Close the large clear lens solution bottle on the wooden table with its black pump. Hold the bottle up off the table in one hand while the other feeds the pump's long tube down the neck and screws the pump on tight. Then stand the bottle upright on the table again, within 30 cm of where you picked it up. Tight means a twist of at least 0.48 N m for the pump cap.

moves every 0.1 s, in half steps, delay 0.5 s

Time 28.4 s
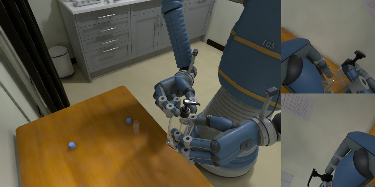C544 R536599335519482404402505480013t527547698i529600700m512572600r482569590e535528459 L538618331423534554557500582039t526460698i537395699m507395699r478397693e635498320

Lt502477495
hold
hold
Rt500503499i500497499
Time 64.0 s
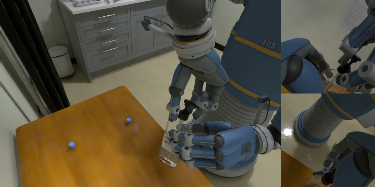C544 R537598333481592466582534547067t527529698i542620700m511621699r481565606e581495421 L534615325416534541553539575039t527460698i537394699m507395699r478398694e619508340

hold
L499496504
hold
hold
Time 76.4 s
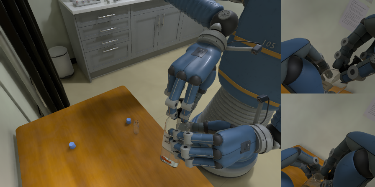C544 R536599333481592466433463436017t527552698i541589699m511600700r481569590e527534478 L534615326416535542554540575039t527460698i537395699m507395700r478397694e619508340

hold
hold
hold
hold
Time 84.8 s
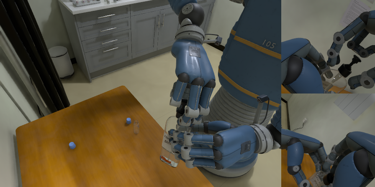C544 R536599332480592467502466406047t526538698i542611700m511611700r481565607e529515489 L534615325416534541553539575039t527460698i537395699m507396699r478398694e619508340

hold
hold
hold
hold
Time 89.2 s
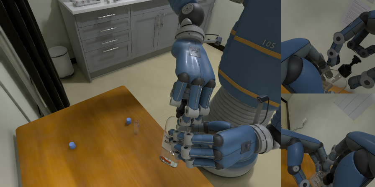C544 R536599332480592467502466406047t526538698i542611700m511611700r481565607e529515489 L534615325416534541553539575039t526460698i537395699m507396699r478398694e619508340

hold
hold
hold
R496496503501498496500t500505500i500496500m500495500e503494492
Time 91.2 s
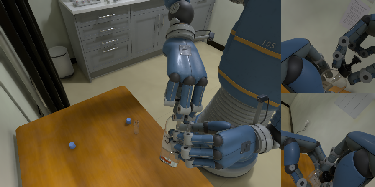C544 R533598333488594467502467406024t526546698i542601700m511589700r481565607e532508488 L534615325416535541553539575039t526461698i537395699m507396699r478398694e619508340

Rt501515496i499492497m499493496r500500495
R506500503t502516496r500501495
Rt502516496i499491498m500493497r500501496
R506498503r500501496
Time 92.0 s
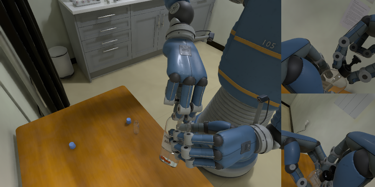C544 R533599333488594467502467406018t526550698i542600699m511588698r481566596e532508488 L534615325416534542553539575039t526461698i537395699m507396699r478398694e619508340

hold
Lt501476494i500511497r501505498
hold
hold
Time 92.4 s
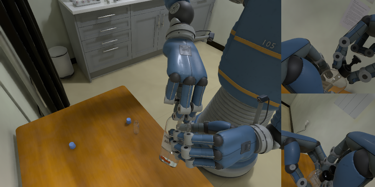C544 R533598333488594467502467406018t526550698i542600700m511588699r481567592e532508489 L534615325416534542553539575039t526461698i537395699m507396699r478398694e619508340

hold
hold
hold
hold
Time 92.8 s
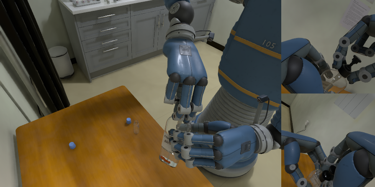C544 R533598333488594467502467406018t526550698i542600700m511588699r481568591e532508489 L534615325416534542553539575039t526461698i537395699m507396699r478398694e619508340

hold
hold
hold
hold
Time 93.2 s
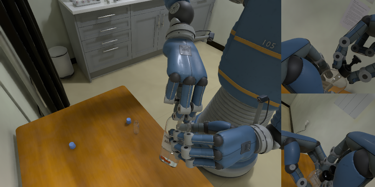C544 R533598333488594467502467406018t526550698i542600700m511588699r481568591e532508489 L534615325416534542553539575039t526461698i537395699m507396699r479398694e619508340

hold
hold
hold
hold
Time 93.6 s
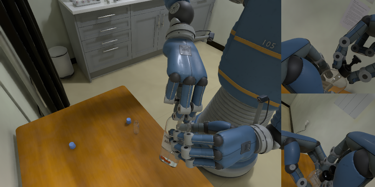C544 R533598333488594467502467406018t526550698i542600700m511588699r481568591e532508489 L534615325416534542553539575039t526461698i537395699m507396699r479398694e619508340

hold
Rt503516496i498490497m499494498r500501499
hold
hold
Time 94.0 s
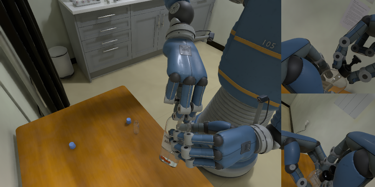C544 R533598333488594467502467406018t526550698i542600700m511588699r481568591e532508489 L534615325416534542553539575039t526461698i537395699m507396699r479398694e619508340

hold
hold
hold
hold
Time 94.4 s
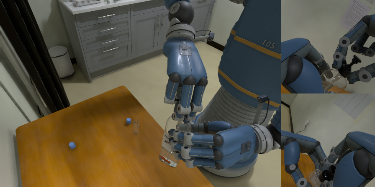C544 R533598333488594467502467406017t526550698i542600700m511587699r481569590e532508489 L534615325416534542553539575039t526461698i537395699m507396699r479398694e619508340

hold
hold
hold
hold
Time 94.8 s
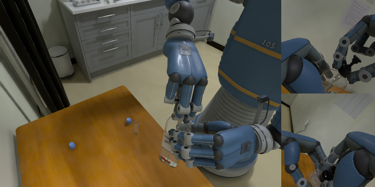C544 R533598333488594467502467406017t526550698i542600700m510587699r481569590e532508489 L534615325416534542553539575039t526461698i537395699m507396699r479398694e619508340

hold
hold
Rt502514496i498491497m500496498
Rt501506499i499496499m500498499 Lt502476494r500504499
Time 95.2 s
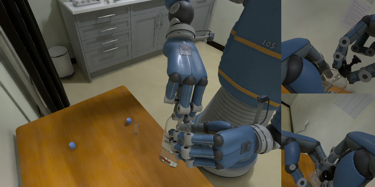C544 R533598333488594467502467406017t526550698i542600700m510587699r481569590e532508489 L534615325416534542553539575039t526461698i537395699m507396699r479398694e619508340

Rt500499500i500501500m500501500
Rt500498500i500502500m500502500
Rt500498500i500503500m500503500
Rt500497500i500504500m500504500
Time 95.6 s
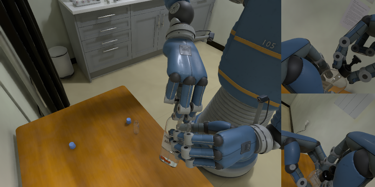C544 R533598333488594467502467406018t526550698i542600700m510587699r481569590e532508489 L534615325416534542553539575039t526461698i537395699m507396699r479398694e619508340

Rt500493500i500507500m500512500r500498505
Rt500496500i500505500m500514499r500498508
Rt501499500i500501500m500514500r500498508
Ri500498500m500506501r500499509
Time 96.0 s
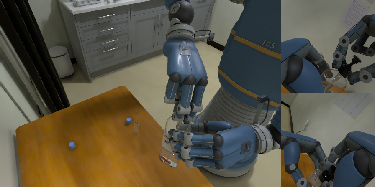C544 R533598333488594467502467406023t526548698i542602700m511590699r481569590e532508489 L534615325416534542553539575039t527460698i537395699m507396699r478398694e619508340

Rr500498508
Rr500498506
hold
R506498501
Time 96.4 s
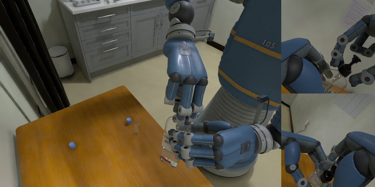C544 R533598333488594467502467406038t526543698i542608700m511605699r481567597e532508489 L534615325416534542553539575039t527460698i537395699m507396699r478398694e619508340

R510500501r500500501
R512500502
R514500502
hold
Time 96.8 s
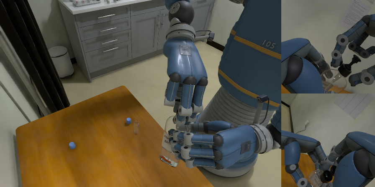C544 R533598333488594467502467406037t527544698i542606700m511607700r481564606e532508489 L534615325416534541553539575039t527460698i537395699m507396699r478398694e619508340

hold
hold
hold
hold
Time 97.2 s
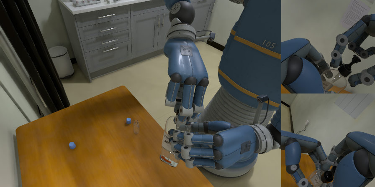C544 R534599333488594467502467405037t527544698i542606700m511607700r481564607e532509489 L534615325416534541553539575039t527460698i537395699m507396699r478398694e619508340

Rt500505500i500495500m501494500
hold
Rt500504500i500495500m500494500
Rt500504500i500495500m500494500
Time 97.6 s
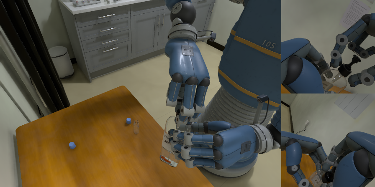C544 R535599333487594467502467406037t527544698i542606700m511607700r481564607e531509489 L534615325416534542553539575039t527460698i537395699m507396699r478398694e619508340

Rt500504500i500495500m500494500
Rt500499500i500494500m500499499
Rt500504499i499498499m500497498
Rt501514496i499495498m499493497r500501496
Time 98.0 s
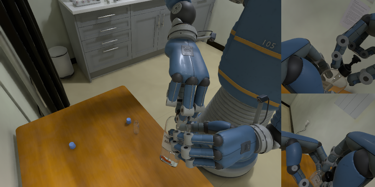C544 R535599333488594467502467406027t527548698i542601700m511601700r481564607e531509489 L534615325416534541553539575039t527460698i537395699m507396699r478398694e619508340

Rt501520494i499493497m499491496r500500495
Rt501518495r500500495
Rm500491497r500500495
Ri498493498r500501495 Lt500476494r500505498
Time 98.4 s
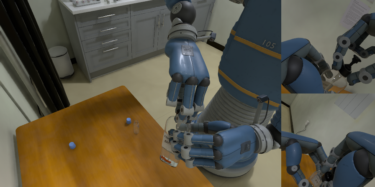C544 R535599333488594467502467406024t527548698i542597700m511598700r481564607e531509489 L534615325416534541553539575039t527460698i537395699m507396699r478398694e619508340

Rr500501496
Rr500501496
Rr500501496
Rr500501496
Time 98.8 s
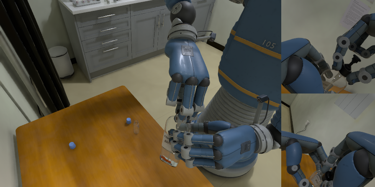C544 R535599333488594467502467406021t527550698i542597699m511598699r481565600e531509489 L534615325416534542553539575039t527460698i537395699m507396699r478398694e619508340

Rr500501496
hold
Rr500502498
R506498503500502498500
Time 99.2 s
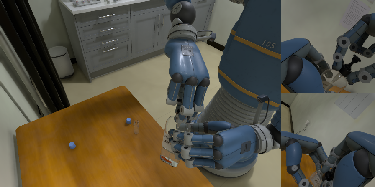C544 R535599333488594467502467406021t527550698i542597699m511598700r481566594e531509489 L534615325416534542553539575039t527460698i537395699m507396699r478399693e619508340

R506500503499516494500
R506500503498534488500
R504500503494552481500
R502498502491566477500t503519495i499492498m499489496
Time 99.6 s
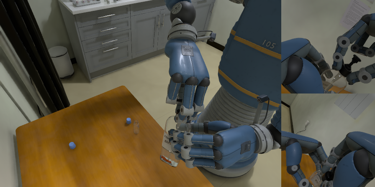C544 R535599333488594467502467406021t527550698i542597699m511598700r481568590e531509489 L534615325416534542553539575039t527460698i537395699m507396699r478399693e619508340

R502496500489570476500t505522494i499491497m499487495
R502494500490556483500t507524493i498491497m499485494
Rt510524493
R502496500499516496500 Lt499477494r501504499
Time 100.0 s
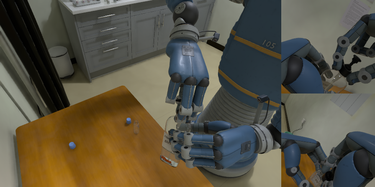C544 R535599333488594468489467406021t524550697i541596699m511598700r481569590e529516490 L534616325416535542553539575039t527460698i537395699m507396699r478398693e619508340

Rt513523493
hold
Rt514524493
R502496502 L504496501500498502500
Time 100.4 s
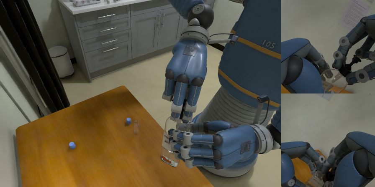C544 R535599333488594467458465416020t519551697i542594699m511599700r481569590e527525488 L534615326416535542554539575039t527460698i537394699m507396700r478398694e619508340

R502496502497524492500
R502496502494552481500t515524493m498484493
R502498502493558479500
R502498502496544485500 L502496498
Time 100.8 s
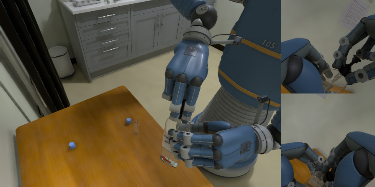C544 R535599333488594467456465417020t520551697i542594699m512599700r481569590e527525487 L534615326417535542554539575039t527460697i537394699m507395700r479397694e619508340

hold
R502496502t514524493i499495498m499482492 Lt500478495m500508497r500506498
hold
hold
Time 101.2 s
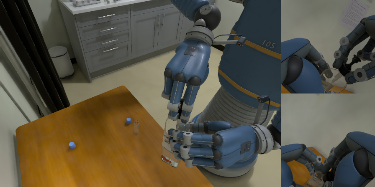C544 R535599333489594467441467426019t522551697i541593698m511600701r481569590e527527484 L534615326417535543555539574039t527459697i537394699m507395700r479397694e619508340

hold
hold
Rt515524493
hold
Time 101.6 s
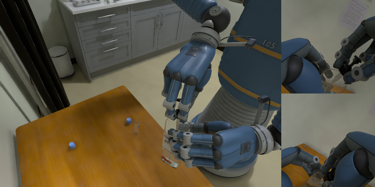C544 R535599333488594467434468432019t522551697i542592698m510600701r481569590e528527481 L534615326417535543555539574039t526459697i537394699m507395700r478396694e619508340

hold
hold
Rt516524493
R502496502500498500500t508512497i499497499m500490496
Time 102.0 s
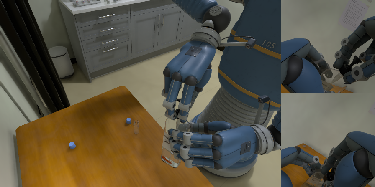C544 R535599333488594468434468432019t522552697i542592698m510600701r481569590e528527481 L534615326417535543555539574039t526459697i537394699m507395700r478396694e619508340

R502496502501488504500t499500500i500499500m500499500e497510508 Lt502478495m500508496
R502496502503478508500t500498500i500502500m500501500
R502496502504468513500t500497500i500503500m500502500
R501496504504462513500t501497500i500504500m500503499
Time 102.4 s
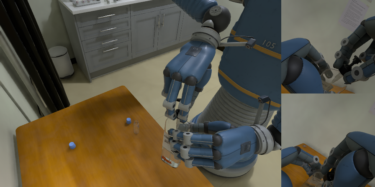C544 R535599333488594468434468432019t523552697i542593698m510600700r481569590e528527481 L534615326417535543555539574039t526459697i537394699m507395700r478396694e619508340

R501496504504458515500t501493500i500510500m500507499r500498504
R502496502503464510500t503485501i500519501m500514499r500497509
R502494502501476508500t503481501i499524501m500518500r500496510
Ri500517501m500512500r500499509
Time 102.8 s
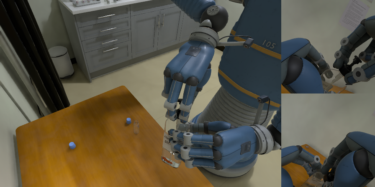C544 R535599333488594468442467426024t522549697i542595698m511603701r481569590e527527483 L534615325416535542554539575039t527460698i537395699m507396699r478398693e619508340

Rt501493500r500499507
R504490503500498500500r500500505
R505484507500498500500t501499500
R507470511502494502500
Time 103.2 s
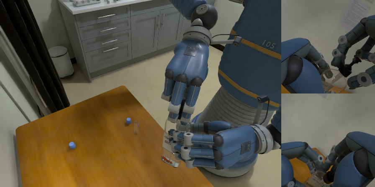C544 R535599333488594468460466415056t525534698i542615699m511618700r481565598e527525488 L534615325416534542553539575039t527460698i537395699m507396699r478399693e619508340

R508452517501492504500r500500501
R513432526501486504500
R516414534503482506500e511444540
R522410545503476508500e513438554 L498496502500500500500t500476494r500503499
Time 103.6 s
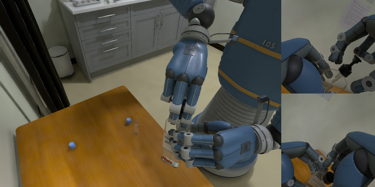C544 R535598333488594468462465414070t526527698i542622700m511623700r481565606e527524489 L534615325416534542553539575039t527460698i537395699m507396699r478399693e619508340

R531412557505468511500e518432561 L489498505502502498500
R535424567504464513500e519436569 L473500506504504499500
R542438576506458513500e521444573 L450502512508506497500
R544452577506458513500 L423506514513508494500
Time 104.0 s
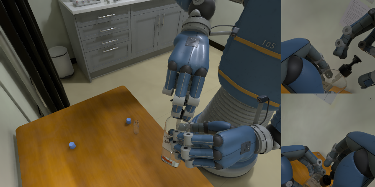C544 R536590337488594467468465412070t526527698i542622700m511623700r481565606e528518493 L534615325416534542553539575039t527460698i537395699m507396699r478399693e619508340

R541464570506462513500 L397510519515510492500
R535474557505468509500 L380512524517512490500e485532508
R527482542505478507500 L370514533519514490500e480542512
R519488527504486503500 L371514545522514489500e478546515
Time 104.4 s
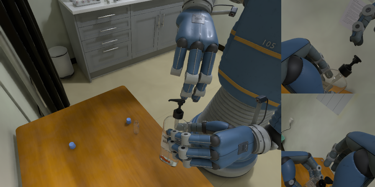C544 R541578346487594467486465407070t526527698i542622700m511623700r481565606e531508505 L530616326417534544555537575039t527460698i537395699m507396699r478398693e618509340

R514494514504492501500 L375514558522512489500e486546498
L384514569522510489500e490552487
L392514581520510488500
L407520578517510490500
